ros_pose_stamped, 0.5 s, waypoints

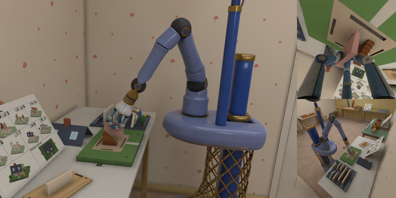R 472 178 88, 49 -2 -87, 1 100 -2, 6, tips 0 -17 147, 6 5 144, -6 5 144. Base. Camera 157 1310 522, 12 -96 -24, -99 -14 5
pose: {position: {x: 0.4716, y: 0.1779, z: 0.0878}, orientation: {x: 0.002, y: 0.968, z: -0.011, w: 0.251}}
gripper: {position: 0.0058}
thumb: {thumb_x: 0.0000, thumb_y: -0.0166, thumb_z: 0.1467}
index: {index_x: 0.0062, index_y: 0.0052, index_z: 0.1435}
middle: {middle_x: -0.0060, middle_y: 0.0053, middle_z: 0.1438}
base: {forward: 0.0000, left: 0.0000, turn_left: 0.000}

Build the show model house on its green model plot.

pose: {position: {x: 0.4728, y: 0.1784, z: 0.0766}, orientation: {x: 0.004, y: 0.970, z: -0.011, w: 0.244}}
gripper: {position: 0.0069}
thumb: {thumb_x: 0.0000, thumb_y: 0.0094, thumb_z: 0.1307}
index: {index_x: 0.0011, index_y: -0.0126, index_z: 0.1355}
middle: {middle_x: 0.0010, middle_y: -0.0126, middle_z: 0.1348}
base: {forward: 0.0000, left: -0.0001, turn_left: 0.000}
